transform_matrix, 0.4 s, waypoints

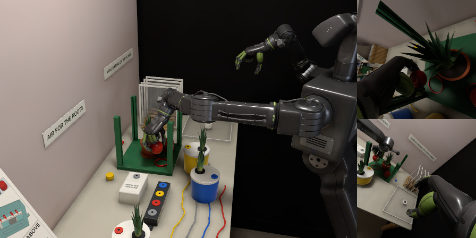R 461 -148 388, 18 11 -98, 84 49 21, 69, tips 15 5 124, 24 89 126, 6 89 125, -10 41 66, -21 39 59. L 606 307 118, -21 -3 -98, -35 -93 10, 48, tips 16 -14 124, 24 -77 125, 6 -77 125, -10 -42 56, -22 -42 51. Base. Camera -238 1139 835, 59 -68 -44, -75 -66 2
right matrix: -0.504 0.845 0.180 0.461 0.864 0.492 0.109 -0.148 0.003 0.210 -0.978 0.388; gripper: 0.069; thumb: 0.015 0.005 0.124; index: 0.024 0.089 0.126; middle: 0.006 0.089 0.125; ring: -0.010 0.041 0.066; little: -0.021 0.039 0.059
left matrix: 0.913 -0.353 -0.205 0.606 -0.366 -0.930 -0.026 0.307 -0.181 0.099 -0.978 0.118; gripper: 0.048; thumb: 0.016 -0.014 0.124; index: 0.024 -0.077 0.125; middle: 0.006 -0.077 0.125; ring: -0.010 -0.042 0.056; little: -0.022 -0.042 0.051
base: 0.000 0.000 0.000

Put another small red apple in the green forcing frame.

right matrix: -0.504 0.845 0.180 0.461 0.864 0.492 0.108 -0.148 0.002 0.210 -0.978 0.388; middle: 0.006 0.090 0.125
left matrix: 0.913 -0.353 -0.205 0.604 -0.365 -0.931 -0.026 0.304 -0.182 0.099 -0.978 0.108; gripper: 0.034; thumb: 0.016 -0.029 0.122; index: 0.023 -0.070 0.124; middle: 0.006 -0.070 0.124; ring: -0.011 -0.042 0.056
